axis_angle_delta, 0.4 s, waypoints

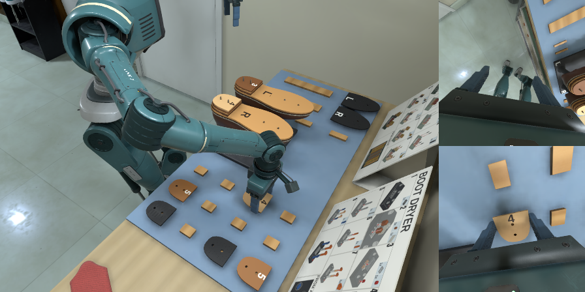R 459 -412 30, 0 0 -100, -56 -83 0, 70. L 378 230 279, 1 1 -100, 30 -95 0, 92. Base. Camera 348 -972 786, -1 72 -70, 100 1 0

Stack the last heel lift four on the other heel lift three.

right position: -0.2 2.6 14.4; gripper: 6.2
left rotation: 0.56 -0.83 0.06 0.1
